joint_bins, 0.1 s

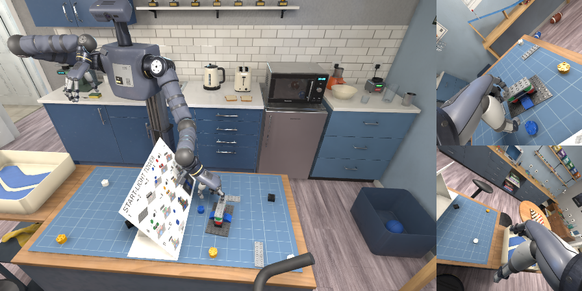R joints 112 16 -79 126 82 -104 107, 374 11 447, 0 0 -100, 100 0 0, 96, tips 15 -12 123, 21 106 124, 4 106 125, -13 107 122, -28 104 102. L joints 23 32 18 71 -14 -91 70, 464 652 114, 0 0 -100, 17 -99 0, 45, tips 13 -6 121, 15 -88 122, 7 -44 75, -10 -41 66, -21 -40 59. Torso joints 904. Base. Camera 1028 909 819, -76 -30 -57, -36 93 -1

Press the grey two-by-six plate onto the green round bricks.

128 128 128 128 128 128 128 255 128 128 128 128 128 128 128 128 128 128 128 128 128 128 128 131 128 126 125 127 129 129 118 128 128 128 128 128 128 128 128 128 128 128 128 128 128 128 128 128 128 128
